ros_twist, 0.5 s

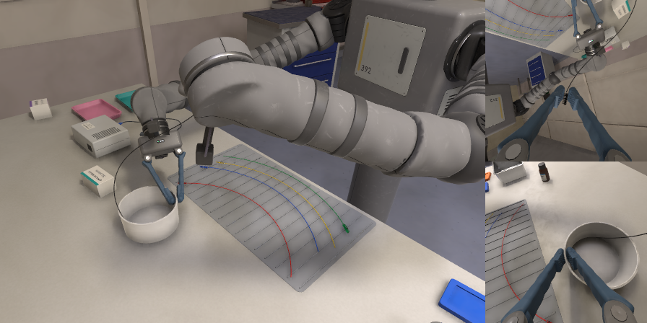R 679 -28 54, 4 73 -68, 100 -5 0, 2. L 604 46 328, -29 -86 -43, 80 -46 38, 8. Camera 819 574 567, -39 -73 -56, -88 47 1

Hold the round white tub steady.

right_twist: {linear: {x: 0.000, y: 0.000, z: 0.000}, angular: {x: 0.00, y: 0.00, z: 0.00}}
right_gripper: {position: 0.000}
left_twist: {linear: {x: 0.027, y: -0.022, z: -0.028}, angular: {x: 0.00, y: 0.76, z: 0.25}}
left_gripper: {position: 0.000}
